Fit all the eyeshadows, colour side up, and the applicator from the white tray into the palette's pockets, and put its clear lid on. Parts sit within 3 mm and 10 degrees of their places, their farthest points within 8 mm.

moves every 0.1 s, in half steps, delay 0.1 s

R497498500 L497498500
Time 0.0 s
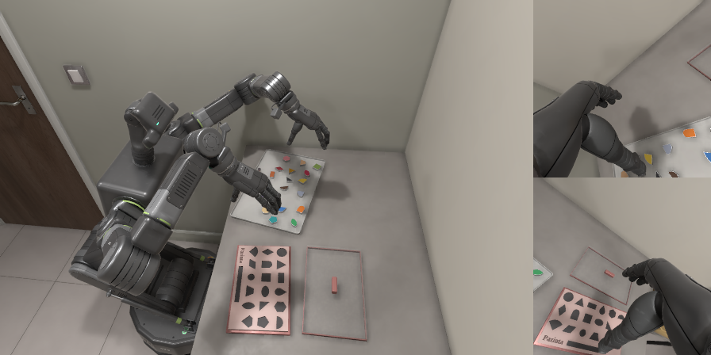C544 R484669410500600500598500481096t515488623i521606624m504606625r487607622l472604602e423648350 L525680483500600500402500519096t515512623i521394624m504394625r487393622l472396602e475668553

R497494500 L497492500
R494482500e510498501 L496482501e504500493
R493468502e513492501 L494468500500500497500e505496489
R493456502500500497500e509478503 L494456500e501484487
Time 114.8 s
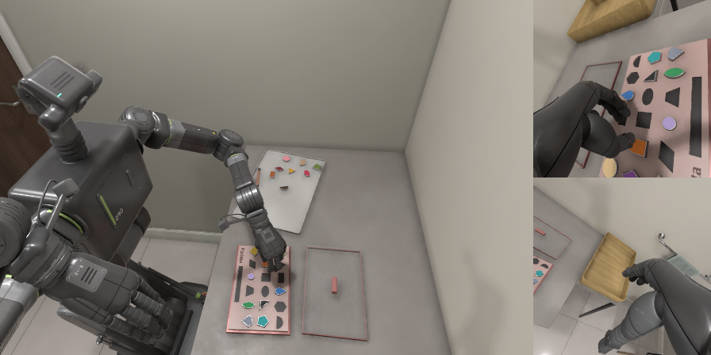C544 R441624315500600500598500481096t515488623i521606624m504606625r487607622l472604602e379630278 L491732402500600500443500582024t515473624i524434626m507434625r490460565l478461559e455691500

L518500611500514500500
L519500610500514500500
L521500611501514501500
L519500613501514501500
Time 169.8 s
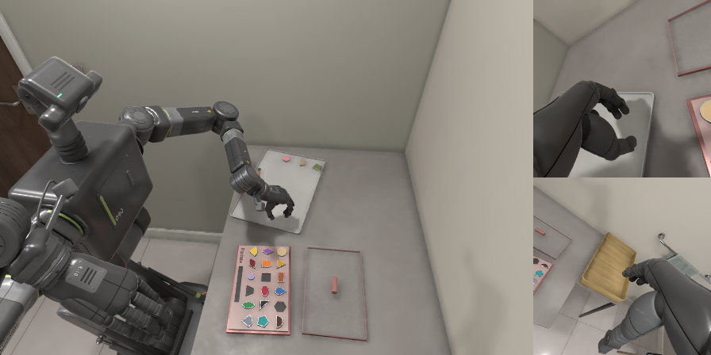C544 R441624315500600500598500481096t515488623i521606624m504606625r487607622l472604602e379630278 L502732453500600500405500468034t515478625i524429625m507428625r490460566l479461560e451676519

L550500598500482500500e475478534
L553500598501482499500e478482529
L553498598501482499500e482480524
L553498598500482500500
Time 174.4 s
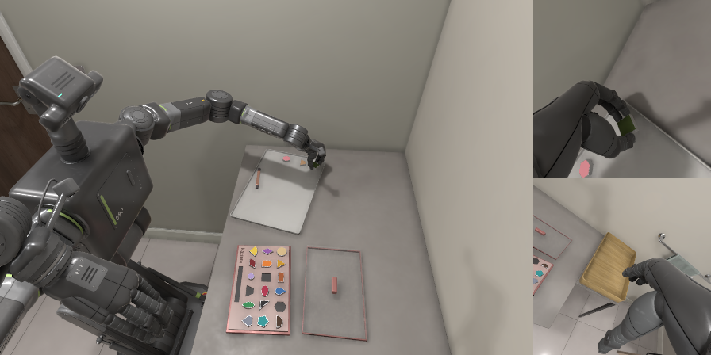C544 R441624316500600500598500481096t515488623i521606624m504606625r487607622l472604602e379630278 L538734516500600501430501429024t515473624i524433625m506434625r491460560l479461554e447669527

L458494396500520500500
L457498398500520500500r500499499l500499499
L458500396499520501500
L457500398499520501500
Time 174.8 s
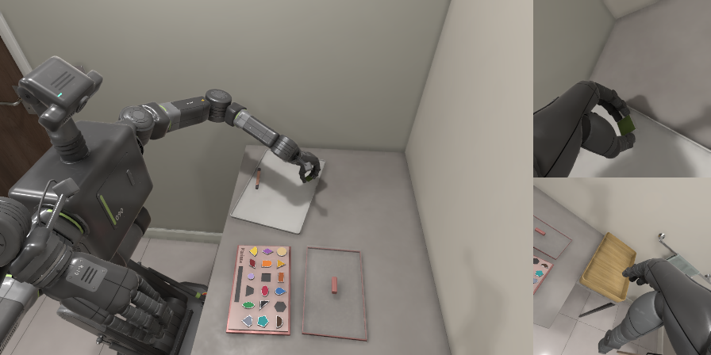C544 R441624316500600500598500481096t515488623i521606624m504606625r487607622l472604602e379630278 L528732493501600501419501441024t515473624i524433625m506434625r490459557l479460552e447669527

L458498396500520500500t500492498m500504499r500499499l500499499e518510478
L458498396500520500500e522510474
L458498396499520501500
L457500398499520501500
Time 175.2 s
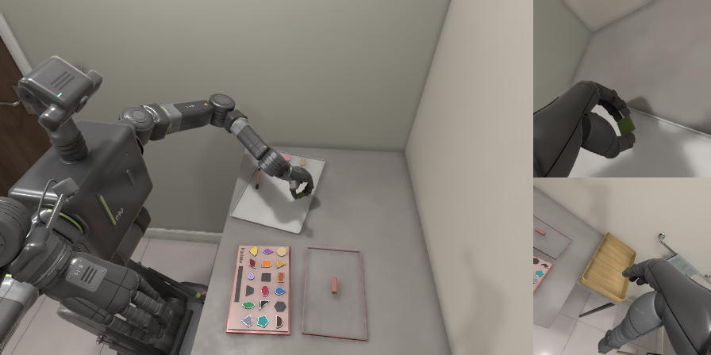C544 R441624316500600500598500481096t515488623i521606624m504606625r487607622l472604602e379630278 L521732474501600501413501451024t515473624i524433625m506434625r490458557l478459551e450672523

L457500398499520501500
L457498398500520500500
L457498398500520500500e530516448
L457498398500520500500e531514444
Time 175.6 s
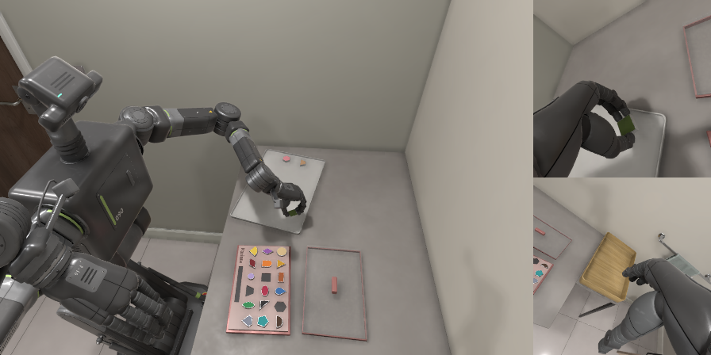C544 R441624315500600500598500481096t515488623i521606624m504606625r487607622l472604602e379630278 L511732451500600500406500466024t515473624i524433625m506434625r490458556l478458551e455677514

L458498399499520501500e530516440
L458500399499520501500e526522436
L460498398500520500500e524520429
L458500399500520500500e523518425
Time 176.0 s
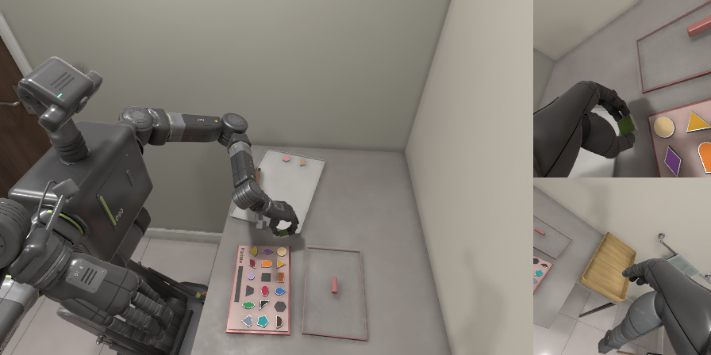C544 R441624315500600500598500481096t515488623i521606624m504606625r487607622l472604602e379630278 L504732432500600500403500478024t515473624i524433625m506434625r490458556l478458551e461680502

L457500400500520500500e520516425
L460504403497520500500e516516426
L463508412497520500500
L469516428500518500500
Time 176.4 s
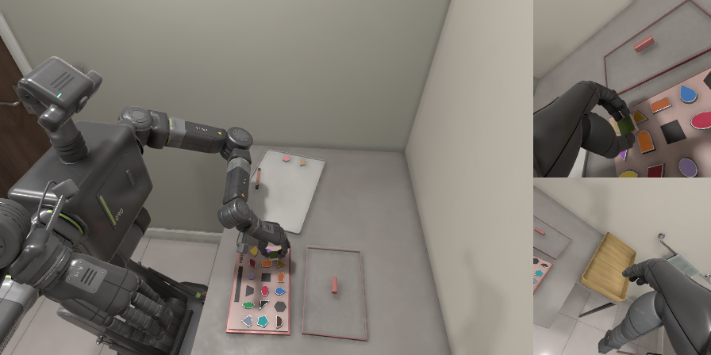C544 R441624315500600500598500481096t515488623i521606624m504606625r487607622l472604602e379630278 L494733408500600500400500493024t515473624i524433625m506434625r490458556l478458551e465684486

L478524451500516500500
L487526473500510500500
L494520492
L499510499
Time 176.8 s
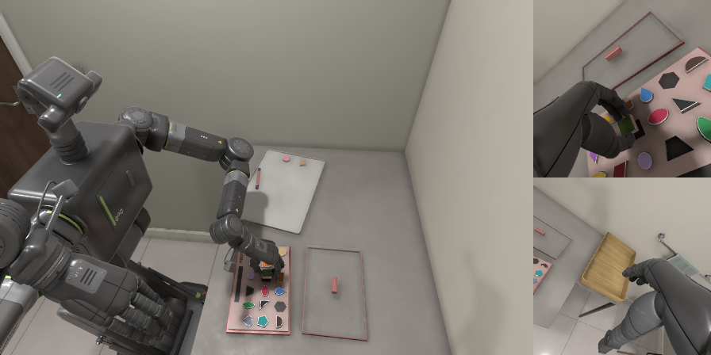C544 R441624315500600500598500481096t515488623i521606624m504606625r487607622l472604602e379630278 L490737397500600500400500504024t515473624i524433625m506434625r490458556l478458551e465687478

hold
hold
hold
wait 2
L500498506
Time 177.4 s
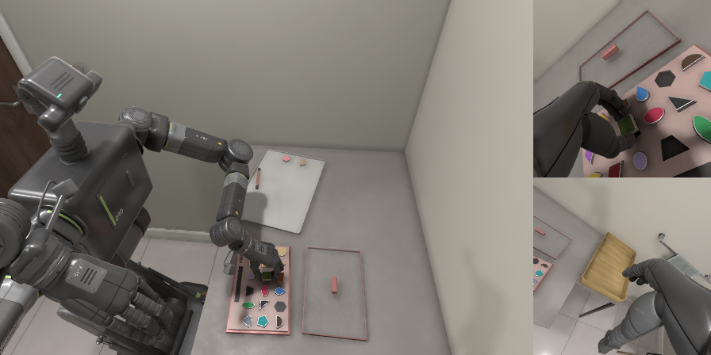C544 R441624315500600500598500481096t515488623i521606624m504606625r487607622l472604602e379630278 L489739396500600500400500504024t515473624i524433625m506434625r490458556l478458551e465688477

hold
hold
hold
L497500503500504500500
L494500503500506500500
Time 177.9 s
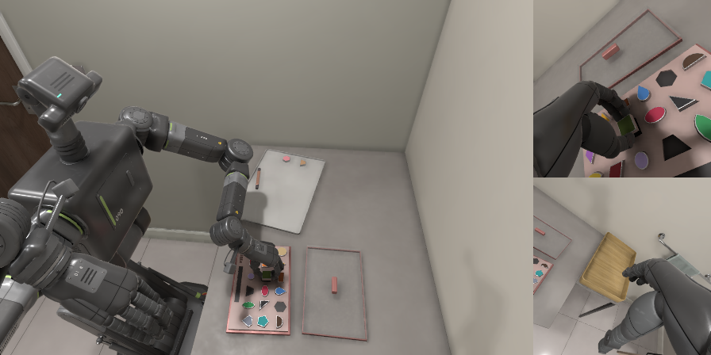C544 R441624315500600500598500481096t515488623i521606624m504606625r487607622l472604602e379630278 L490739397500600500400500504024t515473624i524433625m506434625r490458556l478458551e465688478

L494504503
L497506503
L500508503
L501506501t500495499i500502500r500499500
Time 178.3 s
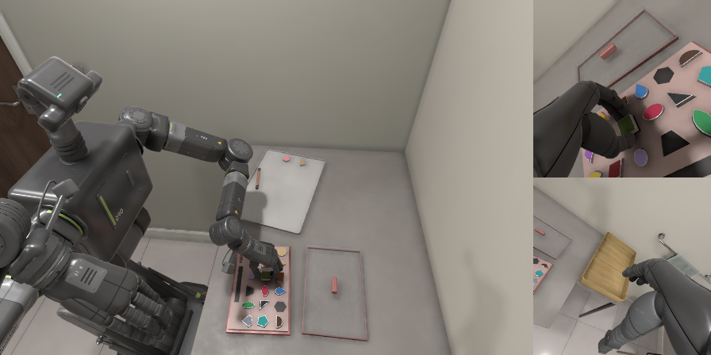C544 R441624315500600500598500481096t515488623i521606624m504606625r487607622l472604602e379630278 L489739397500600500400500507024t515473624i524433625m506434625r490458556l478458551e465688479

Lt500498500i500501500m500501500
L499500501t500501500i500499500m500499500r500501500
Lt500501500m500498500r500501500
Lt500502500i500498500m500498500
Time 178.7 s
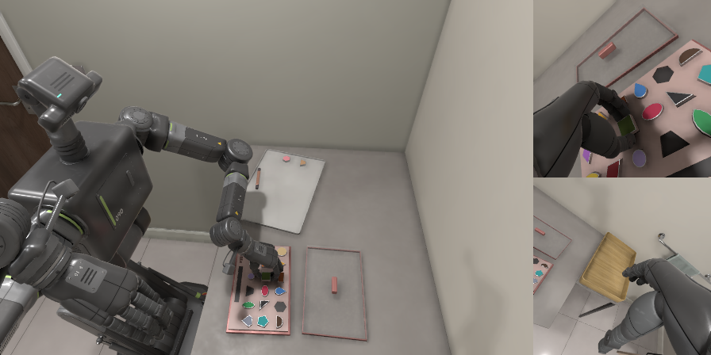C544 R441624315500600500598500481096t515488623i521606624m504606625r487607622l472604602e379630278 L489741397500600500400500507026t515474625i524433625m506433626r490457556l478458551e464688479

Lt500502500i500498500m500498500
Li500498500
Li500500499
Li500501500
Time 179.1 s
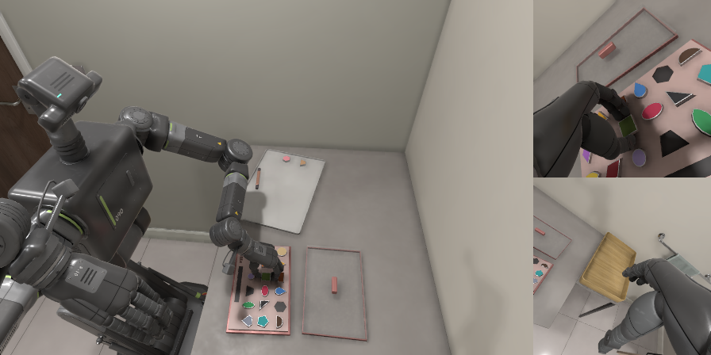C544 R441624315500600500598500481096t515488623i521606624m504606625r487607622l472604602e379630278 L489741397500600500400500507030t515476624i524431625m506431625r490458556l478458551e464688479

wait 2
L499488501t500499500i500501500m500501500
L500476506500502500500e507484504
L506464523r500500503l500501503e509476522
L514462544499502499500i500499500r500501504e505474544
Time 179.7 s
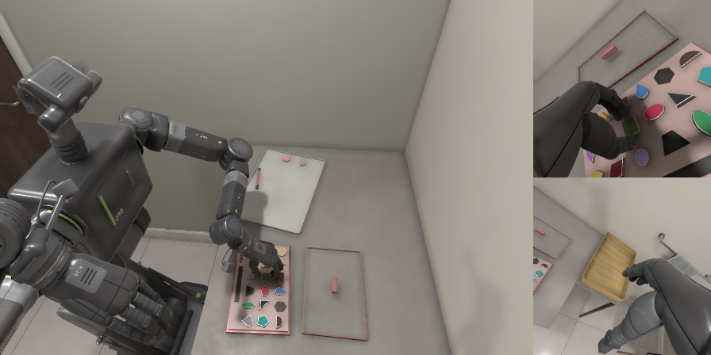C544 R441624315500600500598500481096t515488623i521606624m504606625r487607622l472604602e379630278 L489739397500600500400500507029t515475624i524432625m506431625r490458556l478458551e465687479

L520472572500502500500m500499500l501502506e497476572
L527480593500502500500r500501506e488472591
L529488603500502500500l500500503e479472599
L528494604500502500500r500500504l500500502e471472600
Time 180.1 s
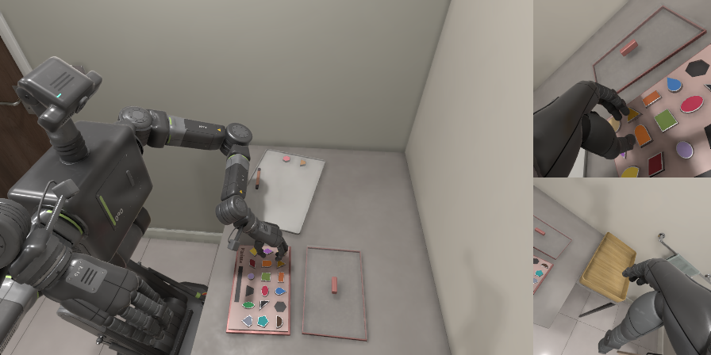C544 R441624315500600500598500481096t515488623i521606624m504606625r487607622l472604602e379630278 L493733413500600500400500509029t515475624i524431625m506431625r490460562l479461557e464682492

L528500604500504500500l500500502e464472595
L529500606r500500502l501501502e458468593
L529498603
L529498606500502500500
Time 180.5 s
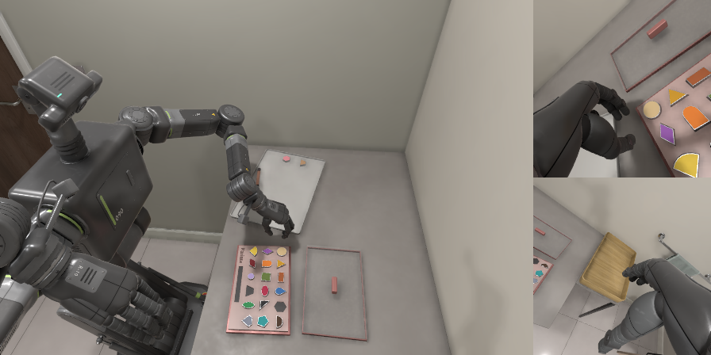C544 R441624315500600500598500481096t515488623i521606624m504606625r487607622l472604602e379630278 L499732434500600500401500511029t515475624i524431625m506431625r490460566l479461559e457676512

L529500603
L530500604500502500500
L530498604500502500500
L530498604500502500500e453458552
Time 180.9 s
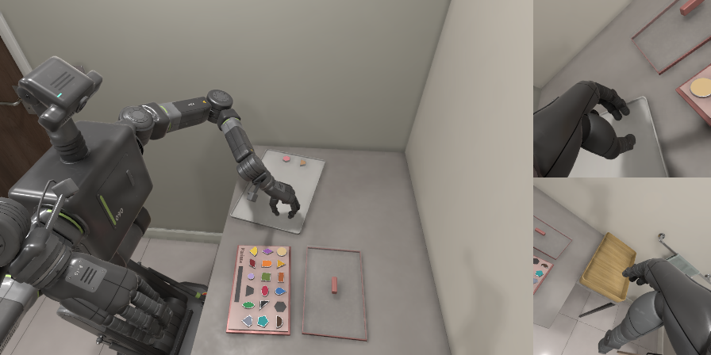C544 R441624315500600500598500481096t515488623i521606624m504606625r487607622l472604602e379630278 L505732455500600500401500513029t515475624i524431625m506431625r490460566l479461559e447670527

L529500603500502500500
L529498603500502500500
L529498603500502500500
L530498604500502500500
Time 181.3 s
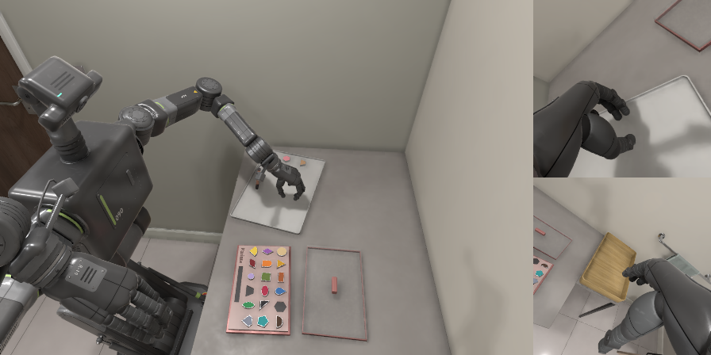C544 R441624316500600500598500481096t515488623i521606624m504606625r487607622l472604602e379630278 L511732476500600500401500514029t515475624i524431625m506431625r490460566l479461559e438662536

L530500604500502500500
L529500603500502500500
L529498603500502500500
L529498603500502500500
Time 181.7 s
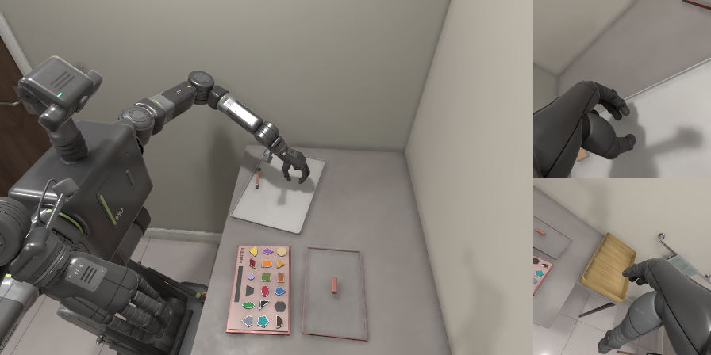C544 R441624316500600500598500481096t515488623i521606624m504606625r487607622l472604602e379630278 L517732497500600500401500516029t515475624i524431625m506431625r490460566l479461559e431658540

L530500601501504499500
L529502600
L529508597
L526516591500502500500
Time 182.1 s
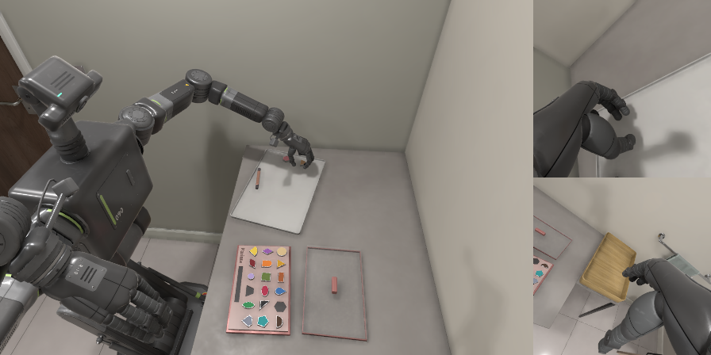C544 R441624316500600500598500481096t515488623i521606624m504606625r487607622l472604602e379630278 L523733518500600500402500517029t515475624i524431625m506431625r490460566l479461559e429657542

L521526570500504500500
L514530549
L508528524
L503520508e511502494
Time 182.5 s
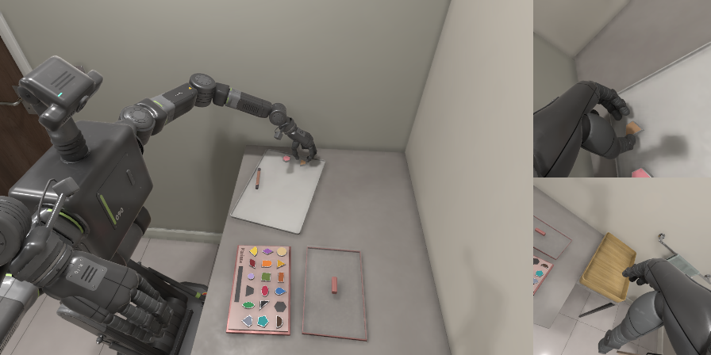C544 R441624316500600500598500481096t515488623i521606624m504606625r487607622l472604602e379630278 L527738532500600499402500519029t515475624i524431625m506431625r490460566l479461559e431660540

L499512499e508498497
Le500500500
L500498497500502500500
hold
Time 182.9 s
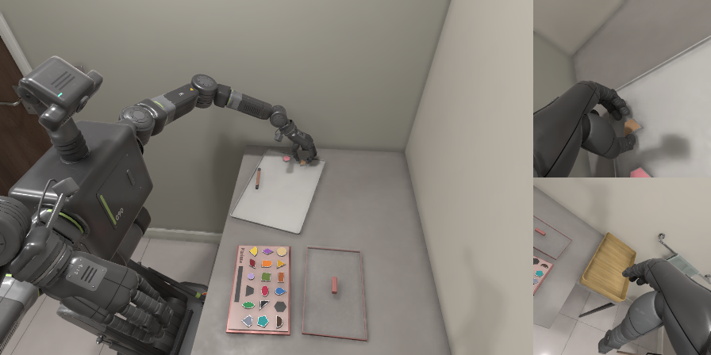C544 R441624316500600500598500481096t515488623i521606624m504606625r487607622l472604602e379630278 L527741532500600500402500519029t515475624i524431625m506431625r490460566l479461559e433661539

hold
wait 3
L499498496
hold
hold
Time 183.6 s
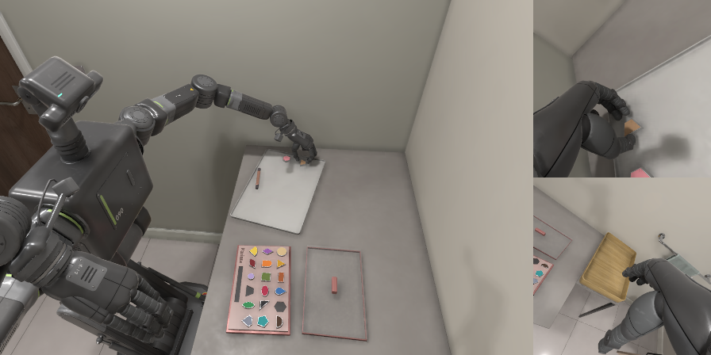C544 R441624316500600500598500481096t515488623i521606624m504606625r487607622l472604602e379630278 L527741532500600500402500520029t515475624i524431625m506431625r490460566l479461559e433661539

hold
L501506499
L503512500500498500500
L503514500
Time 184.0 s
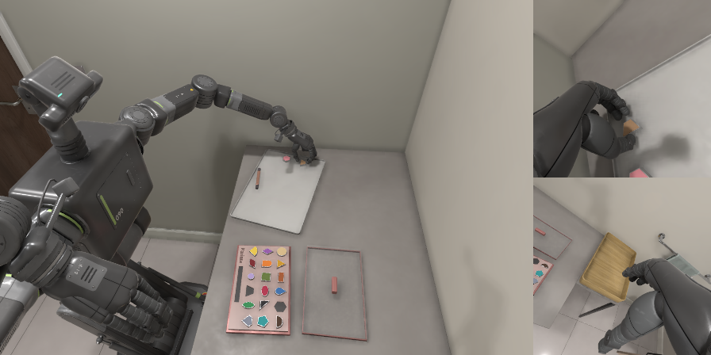C544 R441624316500600500598500481096t515488623i521606624m504606625r487607622l472604602e379630278 L527741532500600500402500520029t515475624i524431625m506431625r490460566l479461559e433661539

L503512500t500497500i500502500m500503500
L501508499t500495500i500504500m500505500
Lt500495500i500504500m500505500
Lt500495500i500504500m500505500
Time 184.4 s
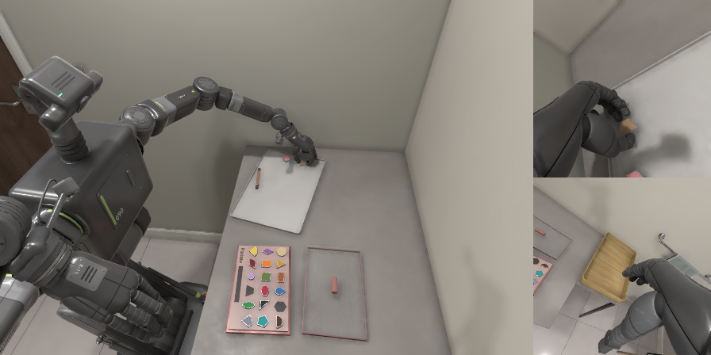C544 R441624316500600500598500481096t515488623i521606624m504606625r487607622l472604602e379630278 L528744532500600499402500519026t515473625i524433625m506433626r490460566l479461559e434663538

Lt500495500i500504500m500505500
L501500499t500499500i500504500m500501500
Lt500498499i500501500m500502499
Lt501493498i500501499m500503498r500500499
L499496499t501488497i499503499m500505498r500500497l500500498
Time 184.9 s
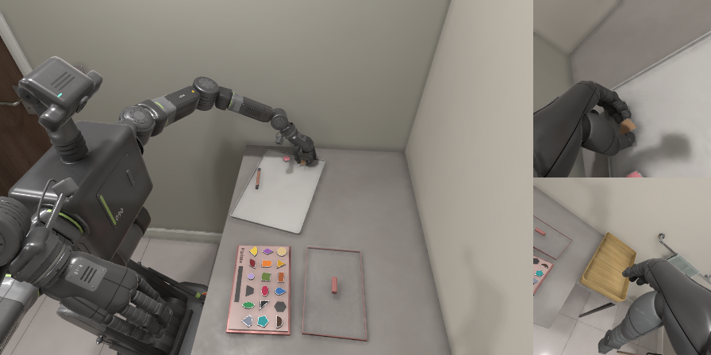C544 R441624316500600500598500481096t515488623i521606624m504606625r487607622l472604602e379630278 L528744532500600500402500519020t515472625i524437626m506437626r490460566l479461559e434663538

L499488499
L499472496r500500497l501500497
L497456489t501491498r500500497
L489450468500498500500l501499497
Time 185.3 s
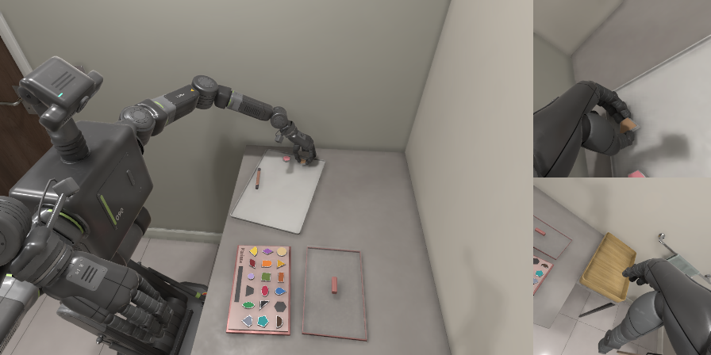C544 R441624316500600500598500481096t515488623i521606624m504606625r487607622l472604602e379630278 L527742532500600500402500519018t515469624i524436625m506437626r491460563l479461557e433662539

L479456438r500500497
L470468413500498500500
L464480396500496500500r499500497l500500498
L462490389
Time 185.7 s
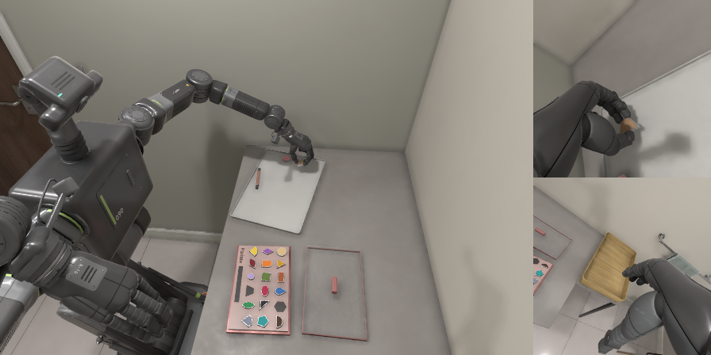C544 R441624316500600500598500481096t515488623i521606624m504606625r487607622l472604602e379630278 L523733518500600500402500518018t515470625i523436625m506437626r491460560l479460554e429657541

L462496389500496500500
L462500392t500491497r500499498l500499498
L464500390500496500500e522504488
L464498390e529508484
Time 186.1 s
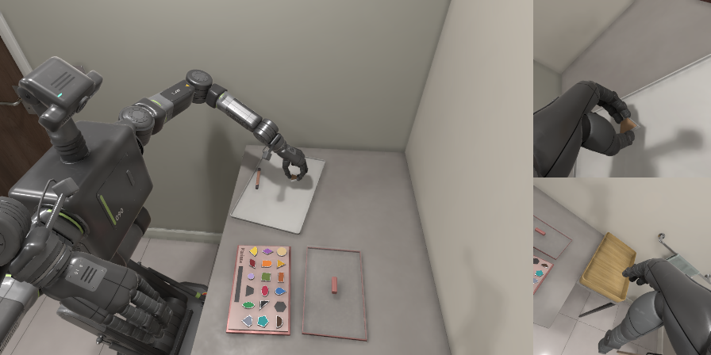C544 R441624316500600500598500481096t515488623i521606624m504606625r487607622l472604602e379630278 L515732496500600500401500516018t515469624i523436625m506437626r490460557l479460552e429657542

L464496390499498501500e534516480
L461500390499498501500t500491498i500504499r500498499l500499499
L461500390500496500500
L461500390
